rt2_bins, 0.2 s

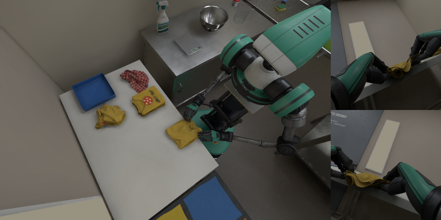R 405 -78 847, 78 47 -42, 48 1 88, 0, tips 15 36 125, 22 51 126, 3 52 126, -13 48 122, -28 49 110. L 398 44 835, 75 -55 -38, -40 9 -91, 0, tips 16 -36 126, 22 -52 126, 4 -50 126, -12 -48 122, -28 -49 109. Base. Camera 830 161 1916, -28 -34 -90, -83 55 5

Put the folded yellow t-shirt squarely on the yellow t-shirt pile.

0 129 127 135 127 134 127 255 128 128 128 128 128 128 128 128 128 128 128 128 128 128 128 131 129 138 128 137 137 255 128 128 128 128 128 128 128 128 128 128 128 128 128 128 128 128 128 128
